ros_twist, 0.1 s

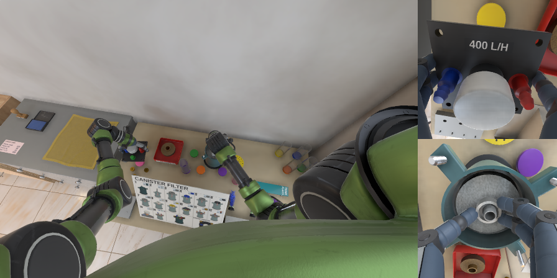R 444 -137 130, -1 0 -100, -98 17 1, 23, tips 0 -20 144, 12 20 146, -12 19 146. L 563 286 111, 0 0 -100, -26 -97 0, 113, tips 0 64 146, 12 -66 147, -12 -66 147. Base. Head -14 63. Camera 96 -15 984, 44 -11 -89, -25 -97 0

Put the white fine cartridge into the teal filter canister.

right_twist: {linear: {x: 0.000, y: 0.000, z: 0.000}, angular: {x: 0.00, y: 0.00, z: 0.00}}
right_gripper: {position: 0.008}
right_thumb: {thumb_x: 0.000, thumb_y: 0.000, thumb_z: 0.000}
right_index: {index_x: 0.000, index_y: 0.000, index_z: 0.000}
right_middle: {middle_x: 0.000, middle_y: 0.000, middle_z: 0.000}
left_twist: {linear: {x: 0.000, y: 0.000, z: 0.000}, angular: {x: 0.00, y: 0.00, z: 0.00}}
left_gripper: {position: 0.098}
left_thumb: {thumb_x: 0.000, thumb_y: 0.000, thumb_z: 0.000}
left_index: {index_x: 0.000, index_y: 0.000, index_z: 0.000}
left_middle: {middle_x: 0.000, middle_y: 0.000, middle_z: 0.000}
cmd_vel: {linear: {x: 0.000, y: 0.000}, angular: {z: 0.00}}
head: {pan: 0.00, tilt: 0.00}
